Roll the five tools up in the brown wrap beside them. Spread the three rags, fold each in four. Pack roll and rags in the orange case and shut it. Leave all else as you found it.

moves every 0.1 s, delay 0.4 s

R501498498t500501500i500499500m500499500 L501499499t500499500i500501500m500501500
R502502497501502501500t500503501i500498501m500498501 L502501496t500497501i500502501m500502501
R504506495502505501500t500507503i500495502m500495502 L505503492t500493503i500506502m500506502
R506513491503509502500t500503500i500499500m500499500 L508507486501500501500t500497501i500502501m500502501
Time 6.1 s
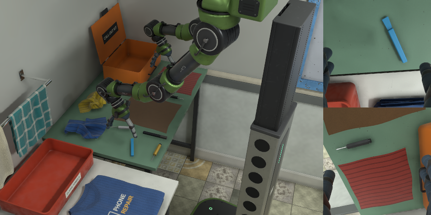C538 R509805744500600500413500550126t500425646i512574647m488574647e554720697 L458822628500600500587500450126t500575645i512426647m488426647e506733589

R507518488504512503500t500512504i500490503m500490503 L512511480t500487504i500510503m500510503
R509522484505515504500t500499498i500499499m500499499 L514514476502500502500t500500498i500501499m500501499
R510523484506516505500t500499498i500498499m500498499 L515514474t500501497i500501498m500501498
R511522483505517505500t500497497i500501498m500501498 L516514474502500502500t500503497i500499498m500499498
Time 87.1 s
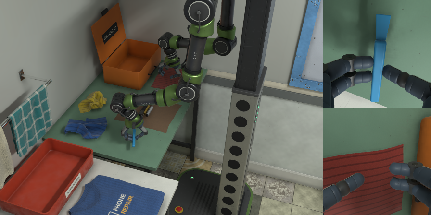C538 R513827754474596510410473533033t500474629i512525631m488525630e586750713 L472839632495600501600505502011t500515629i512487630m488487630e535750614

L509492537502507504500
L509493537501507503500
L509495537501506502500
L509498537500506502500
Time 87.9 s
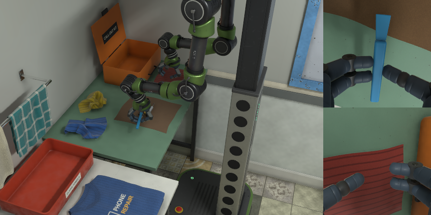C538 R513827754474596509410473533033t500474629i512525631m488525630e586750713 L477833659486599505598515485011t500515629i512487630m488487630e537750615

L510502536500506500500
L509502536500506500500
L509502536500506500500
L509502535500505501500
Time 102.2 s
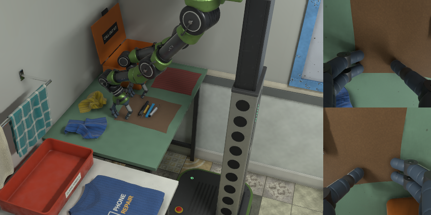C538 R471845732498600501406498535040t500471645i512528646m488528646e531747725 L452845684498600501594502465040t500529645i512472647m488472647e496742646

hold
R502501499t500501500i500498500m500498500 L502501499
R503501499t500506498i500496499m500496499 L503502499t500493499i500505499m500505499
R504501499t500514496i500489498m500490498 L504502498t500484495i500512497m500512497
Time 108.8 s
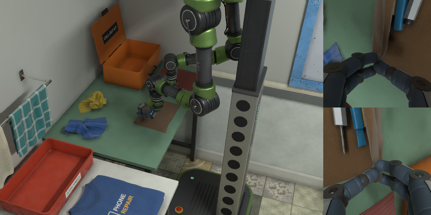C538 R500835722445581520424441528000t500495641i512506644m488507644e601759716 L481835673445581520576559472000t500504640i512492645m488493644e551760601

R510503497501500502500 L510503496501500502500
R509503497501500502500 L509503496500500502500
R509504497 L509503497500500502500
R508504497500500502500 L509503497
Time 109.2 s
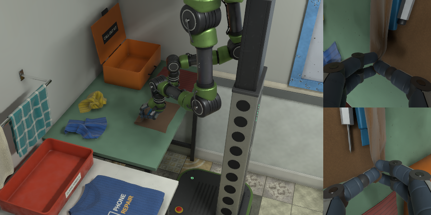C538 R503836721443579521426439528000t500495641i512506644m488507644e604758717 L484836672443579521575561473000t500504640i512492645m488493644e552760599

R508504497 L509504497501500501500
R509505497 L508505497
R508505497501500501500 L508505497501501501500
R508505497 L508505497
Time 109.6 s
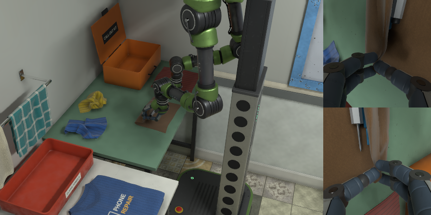C538 R505837720441578522427437527000t500495641i512506644m488507644e607757718 L487837671441578521573563473000t500504640i512492645m488493644e553759596

R506504498 L507505497500500501500
R505503498 L505504498
hold
R502501499 L502500499
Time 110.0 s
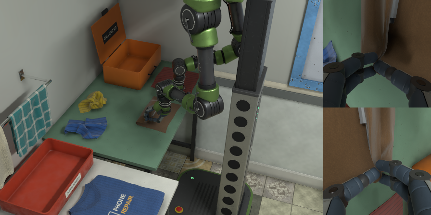C538 R508839719440577522428436527000t500495641i512506644m488507644e610756719 L489839670440577522572564473000t500504640i512492645m488493644e554758593

hold
hold
L500500500
Rt500516492 Lt500486493
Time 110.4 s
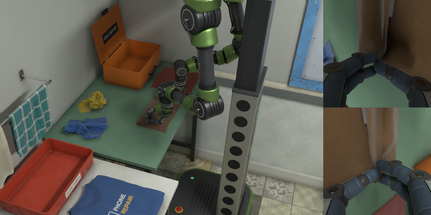C538 R510840718440577522428436527000t500495641i512506644m488507644e611756720 L491840669440577522572564473000t500504640i512492645m488493644e554758592

Rt500509495i500492496m500492496 Lt500492497i500509496m500508497
Rt500496501i500503500m500503500 Lt500505502i500499500m500498500
Rt500487504i500510502m500510502 Lt500514505i500491502m500490502
Rt500485504i500512502m500511502 Lt500516505i500489502m500489502
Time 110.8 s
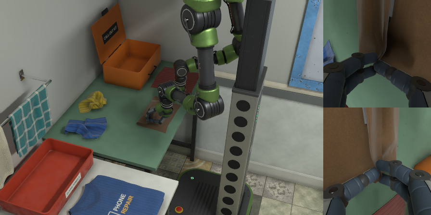C538 R510840718440577522428436527000t500495641i512506644m488507644e611756720 L491840669440577522572564473000t500504640i512492645m488493644e554758592

Ri500509502 Li500491502
Rt500495501i500504501m500504501 Lt500504501i500496501m500496501
Li500499500
hold
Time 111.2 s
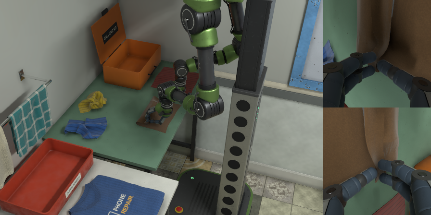C538 R510840718440577522428436527007t500488644i512512645m488512645e611756720 L491840669440577522572564473007t500512644i512488646m488488645e554758592

hold
R502500499 L503500499
R504500498 L505500498
R507500497 L508501497
R509501497499500499500 L509501497500500499500
R511501497 L511501496
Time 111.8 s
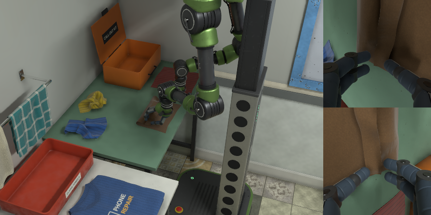C538 R510840718440577522428436527021t500480645i512518646m488518647e611756720 L491840669440577522572564474020t500519646i512482647m488482647e554758592

R511501497499500498500 L511501496499500498500
R511500496 L511501496499500498500
R510500496499500497500i500501500m500501500 L510500496499500498500t500501500
R510499496499500496500 L510499496499500496500
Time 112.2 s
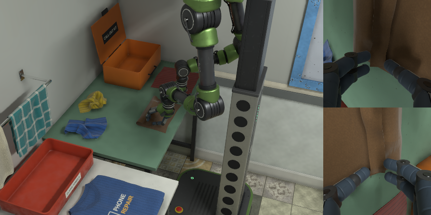C538 R512840717440577522428437527021t500480645i512518646m488518647e612755720 L494840669440577522572564474020t500519646i512482647m488482647e554758590

R508497497498500494500t500498500i500502500m500502500 L509497497498500494500t500502500i500498500m500498500
R508496497497500492500 L509496497497500492500
R507495497496500490500t500497500i500503500m500502500 L508495497497500491500t500502500i500497500m500497500
R507494498496500489500i500502500m500502500 L507494497496500489500t500502500
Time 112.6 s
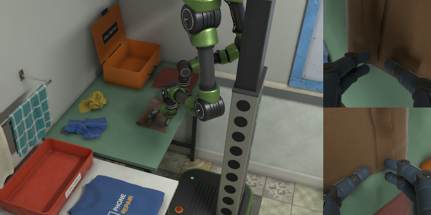C538 R516841716443580521425439528021t500480645i512519646m488519647e614755721 L498841667443579521574561473021t500520646i512482647m488482647e554757588

R506493498496500488500t500497500i500503500m500503500 L506493498496500488500t500503500i500497500m500497500
R506494498496500488500t500498500 L506494499496500488500
R505495498496500488500t500497500i500503500m500503500 L506495498496500488500t500503500i500497500m500497500
R505497498496500488500t500498500 L505497498495500488500
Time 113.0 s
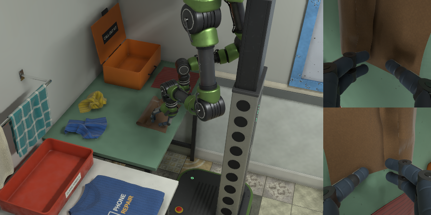C538 R519839715452586517419449530026t500478645i512521646m488521647e613755720 L501839666451586518580552471026t500522646i512479647m488479647e555757589

R504498498496500488500t500498500i500503500m500503500 L504498499495500488500t500503500i500497500m500497500
R503500499495500488500i500502500 L503500499495500488500
R502501499496500488500t500497500i500503500m500503500 L502501499496500487500t500502500i500497500m500497500
R502502499496500488500t500498500i500502500m500502500 L502502499496500487500
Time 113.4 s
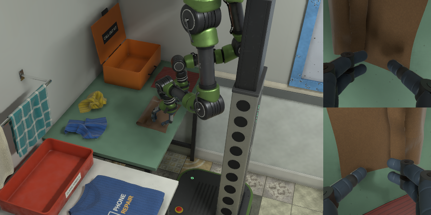C538 R521838714464592513414461532032t500475645i512524647m488524647e610756718 L503838665463592514586539468031t500525646i512477647m488476647e554758592

R502502499496500488500t500498500i500502500m500502500 L502502499496500488500t500502500i500498500
R503502499496500489500 L503502499496500490500
R502501499497500492500 L502501499497500493500
L502501499498500495500
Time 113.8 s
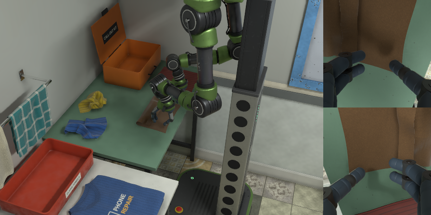C538 R523838713477597508409476534037t500472645i512527647m488527647e604758717 L504838664478597508591524466037t500527646i512474647m488473647e552760598

hold
R501500500
hold
hold
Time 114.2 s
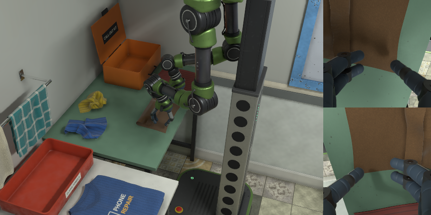C538 R523838713489599503407489534040t500471645i512528647m488528647e597760716 L505839664489599504593512466039t500529646i512472647m488473647e549761603

L500499500
R500495500e499496500 L500494500e500496499
R500486500e499487500 L501486500e500487499
R501477500e499479500 L501478499e501479499
R501473499e500475500 L501474499e500475499
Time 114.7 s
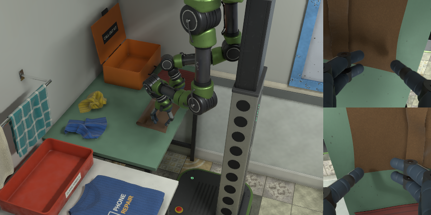C538 R523839713490599503407489534040t500471645i512528647m488528647e596760716 L505839664491599504593510466040t500529646i512472647m488473647e548761604

R502475499e499475500 L501475499e500475500
R501481499e499480500 L501481500e500479500
hold
hold
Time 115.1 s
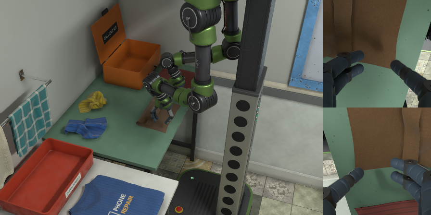C538 R523834713490599503407489534040t500471645i512528647m488528647e596756716 L505835664490599504593510466040t500529646i512472647m488473647e548757604

hold
R501499500500500500500
hold
hold
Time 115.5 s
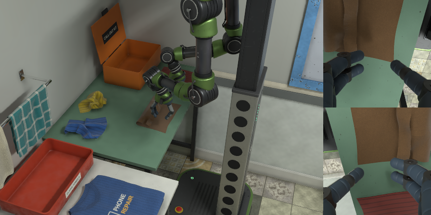C538 R523827713490599503407489534040t500471645i512528647m488528647e596749716 L505828664490599504593510466040t500529646i512472647m488473647e548750604

R496501501 L497500501500500501500
R491502503 L491502503
R484504506501500501500 L484504505501500502500
R480506507501500502500 L479506507501500502500
R477507508501500503500 L477507508501500502500
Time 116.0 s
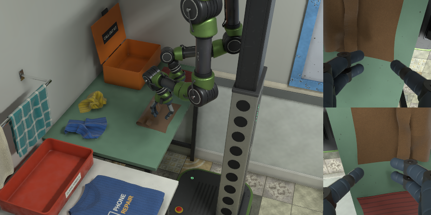C538 R523827713490599503407489534040t500471645i512528647m488528647e596749716 L505828664490599504593510466040t500529646i512472647m488473647e548750604

R476507508 L477507508501500502500
R478508508 L479507508
R481509507 L481508507500500501500
R485510505500500499500 L485510506499500499500
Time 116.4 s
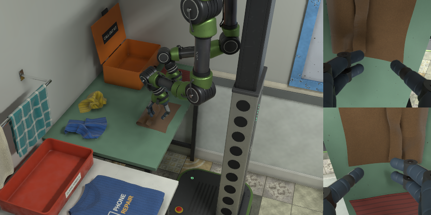C538 R516830716488599504407487534040t500471645i512528647m488528647e590750716 L498830667488599504593513466040t500529646i512472647m488472647e545750609

R489511504499500497500 L488512504499500497500
R492512502498500496500 L492512503498500496500
R495511502498500496500 L495512502498500496500
R497510501499500496500 L497510501499500497500
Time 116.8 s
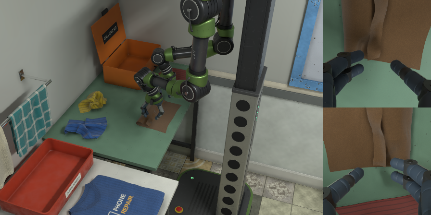C538 R510832718487599504407487534040t500471645i512528647m488528647e584750716 L492832669487599505593514466040t500529646i512472647m488472647e541750613

R499509501499500497500 L499509500499500497500
R500508500 L500508500
R500507499500500499500 L500507500500500498500
R501507499500500499500 L500506500500500499500
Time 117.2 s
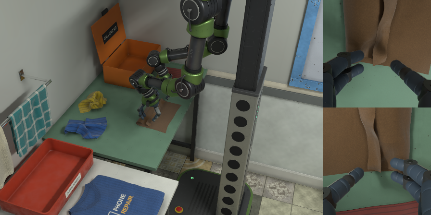C538 R507837719492600502407492535040t500471645i512528647m488528647e576750716 L489837670492600503593508466040t500529646i512472647m488472647e536750618

R500506500 L500506500500500499500
R501506500499500499500 L501506499499500499500
R500506500499500499500 L501506499
R501505499 L501505499500500499500
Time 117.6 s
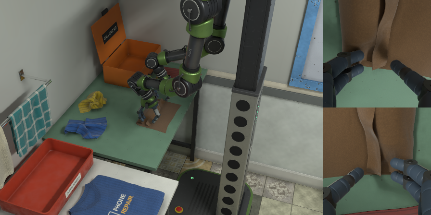C538 R506840719495600502406494535040t500471645i512528647m488528647e573750717 L488840670495600502594506465040t500529646i512472647m488472647e533750621

R501504499500500499500 L501504500500500499500
hold
hold
hold
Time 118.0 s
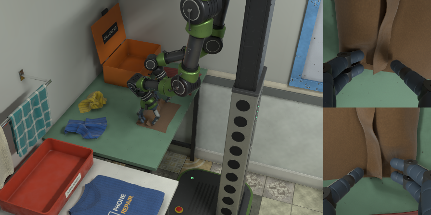C538 R506842719496600501406496535040t500471645i512528647m488528647e571750717 L488842670496600501594504465040t500529646i512472647m488472647e531749622

R501499500m500499500 L502499499t500498500i500501500m500501500
R502499500t500505499i500496499m500496499 Lt500494498i500504499m500504499
R503498499t500503500i500497500m500496500 L503499499t500496500i500504500m500504500
Rt500505499i500496499m500496499 L503499499t500494499i500505499m500505499
R503498498t500512497i500490498m500490498 L504498499t500487496i500510497m500510497
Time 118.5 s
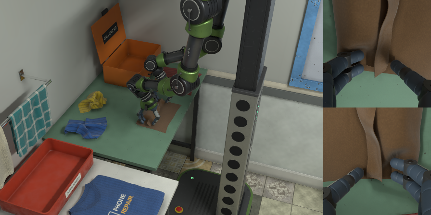C538 R507843719497600501406497535040t500471645i512528647m488528647e570750717 L488843670497600501594503465040t500529646i512472647m488472647e531749623

R504499499t500504500i500496500m500495500 Lt500496500i500505500m500505500
R504499499t500502501i500497501m500497501 L503498499t500499501
R504499499t500501502i500498501m500498501 L503499498t500501501m500500501
R503498499i500497501m500496501 L504499498t500490497i500507498m500507498
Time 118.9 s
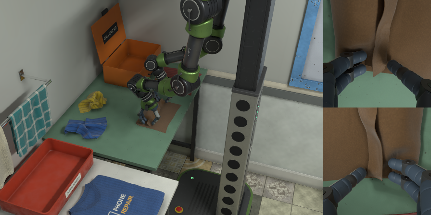C538 R507843719497600501406497535031t500476645i512524646m488524646e570750717 L489843670497600501594503465028t500523645i512477646m488477646e531749622

R503498498t500504500i500496500m500495500 L504498498t500497501i500504501m500504501
R503498498t500505500i500495500m500495500 Lt500499502i500503501m500503501
R504498498t500505500i500495500m500494500 L504498499t500500502i500503501m500502501
R504498499t500505500i500495500m500495500 L504498499t500496501i500505500m500505500
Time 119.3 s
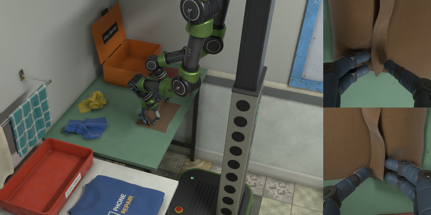C538 R508842719497600501406497535019t500482645i512519646m488518647e572750717 L490842670497600501594503465016t500516644i512482646m488483646e532749621

R505498499t500505500i500495500m500494500 L505498498t500495500i500506500m500505500
Rt500505500i500495500m500494500 Lt500495500i500505500m500505500
Rt500505500i500495500m500494500 Lt500494500i500505500m500505500
Rt500505500i500495500m500494500 Lt500495500i500506500m500505500
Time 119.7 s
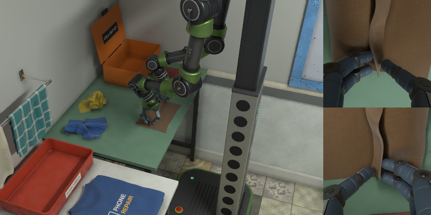C538 R509842718497600501406497535009t500487645i512514647m488512647e573750717 L491842669497600501594503465011t500514646i512486647m488486647e533750621

Rt500505500i500495500m500494500 Lt500494500i500506500m500505500
Rt500505500i500495500 Lt500494500i500506500m500505500
Rt500506499i500494499 Li500506499m500506499
Rt500508496i500494497m500492496 Lt500489494i500510495m500509496
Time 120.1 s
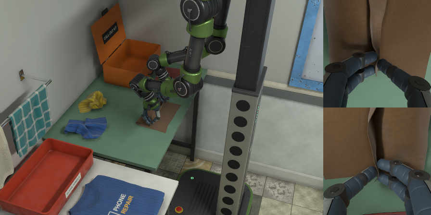C538 R510842718497600501406497535000t500492645i512508647m488506647e574750717 L492842669497600501594504465000t500508646i512492647m488492647e534750620

Rt500518490i500486493m500484492 Lt500479488i500519491m500517492
Rt500526484i500479489m500477487 Lt500471481i500525486m500523487
R500497500500500501500t500528482i500478488m500476486 L500497500500500501500
R498495500t500527483 L498495501
R496491501501500503500i500480489m500477487 L496491501501500503500
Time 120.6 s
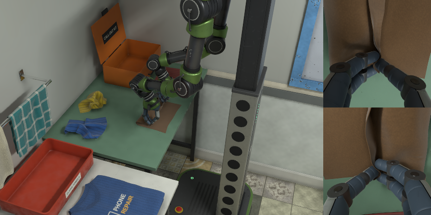C538 R510842718497600501406497535000t500494647i512505647m488504648e574750717 L492842669497600501594503465000t500505647i512495648m488495647e534750620

R494487502502500504500 L494487502502500504500m500520489
R493484502502500505500 L494485502502500505500
R493484502502500505500 L493484503502500505500
R493485503502500504500 L492484503501500505500
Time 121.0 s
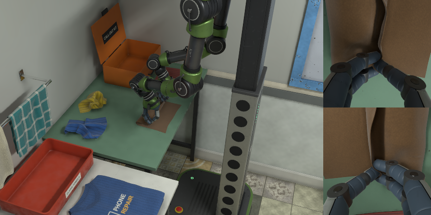C538 R509840718495600501406495535000t500495645i512503646m488503647e575750717 L491840669495600502594505465000t500503646i512496648m488498646e534750619

R492485503501500504500 L491485503501500504500
R489486504501500504500 L490486503501500504500
R488487504501500503500 L489487504501500503500
R487488504501500503500 L488488504501500503500
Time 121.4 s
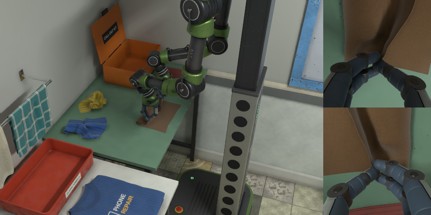C538 R506835719490599504407489534000t500495645i512503646m488503647e577750716 L488835671490599504593511466000t500503646i512496647m488498646e536750617

R487489504 L487489505501500502500
R487490505501500502500 L486490505501500502500
R487490505501500502500 L486490505501500502500
R486491505501500502500 L486491505501500502500
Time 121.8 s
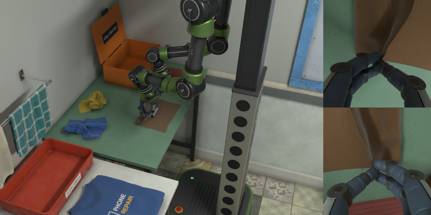C538 R503831721486599505407486534000t500495645i512503646m488503647e577750716 L485831672486599505593515466000t500503646i512496647m488498646e536750617

R485491505501500502500 L486492505500500502500
R485493505 L485493505500500502500
R485495505 L484494505
R484497505500500501500 L484496505
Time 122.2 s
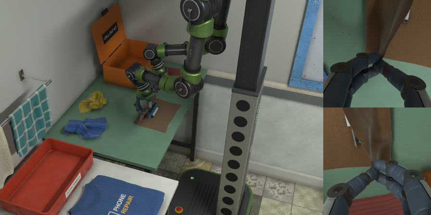C538 R498827723484599506408483534000t500495645i512503646m488503647e575750717 L479827674484599506592517466000t500503646i512496647m488498646e534750619

R484498505 L484498506
R483498506 L484498506
R484498506 L484499506
R486498505 L485498505
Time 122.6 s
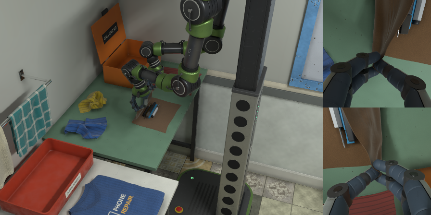C538 R492825725483598506408481534000t500495645i512503646m488503647e570750717 L474825676482598506592519466000t500503646i512496647m488498646e531749622

R489499504 L489499504
R493499502 L493499502
hold
hold
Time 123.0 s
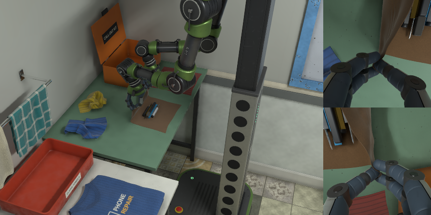C538 R486825727482598506408481534000t500495645i512503646m488503647e564749718 L468825678482598506592519466000t500503646i512496647m488498646e527748625

hold
R504500499501500501500 L504500499501500502500
R506502498501500503500 L506501498501500503500
R510503497502500505500 L510503496502500504500
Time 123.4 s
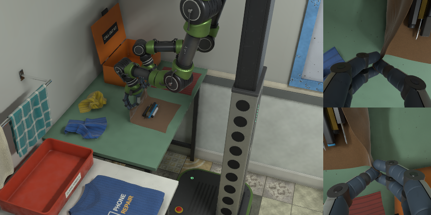C538 R483824728482598506408481534000t500495645i512503646m488503647e561748719 L465825679482598506592519466000t500503646i512496647m488498646e524747627

R513504495502500506500 L513504495502500506500
R515505495502500507500 L515505495503500507500
R515505495502500507500 L515506495503500507500
R515506495503500507500 L515506495503500507500
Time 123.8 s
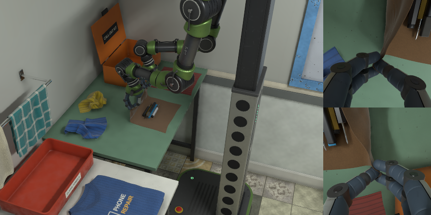C538 R485825727479598507408478534000t500495646i512503646m488503647e564749718 L467825678479598507592522466000t500503646i512496647m488498646e526748625

R514506495503500507500 L514506495502500507500
R514506494503500507500 L514506494502500507500
R513506495502500508500 L514506495503500508500
R514507495503500509500 L514507495503500508500
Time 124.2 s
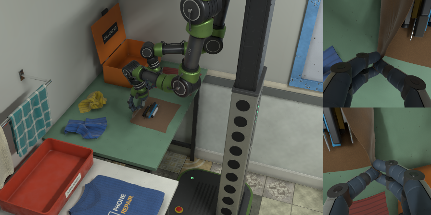C538 R489827726473596510410471533000t500495646i512503646m488503647e571750717 L471827677472596510590530467000t500503646i512496647m488498646e532749621

R514508495503500509500 L514508495503500509500
R514509495503500509500 L513509495503500509500
R513509495503500509500 L513509495504500509500
R512509496503500509500 L513509495504500509500
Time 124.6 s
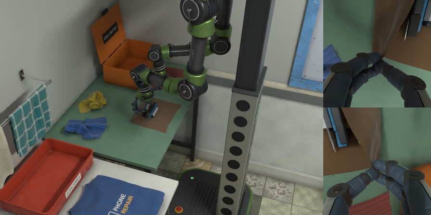C538 R493829724464592513413462532000t500495646i512503646m488503647e581750716 L475829675464592513587538468000t500503646i512496647m488498646e539750615

R512509495503500509500 L512509495504500509500
R512509496503500510500 L512510495503500510500
R513510496503500510500 L513510495503500510500
R513510496504500510500 L513510496503500509500
